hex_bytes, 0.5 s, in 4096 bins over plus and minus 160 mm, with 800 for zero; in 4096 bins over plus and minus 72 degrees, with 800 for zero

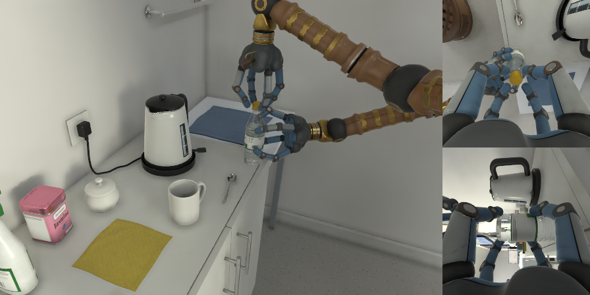R 128 517 949, -98 0 -18, 13 71 -70, 81, tips 0 -51 178, 52 -1 178, -1 50 178, -50 0 178. L 122 398 948, 0 100 0, -96 0 -27, 44, tips 0 31 179, 31 0 178, 0 -32 179, -32 0 179. Camera 619, 1 51 86, 100 -3 0

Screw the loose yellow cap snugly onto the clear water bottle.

8008008008008008008D780D74482D8C67BA82C7A68E383C70D85B85180580267A800800800B8B8008268008257FF7FF7FE7DD8027D8801800
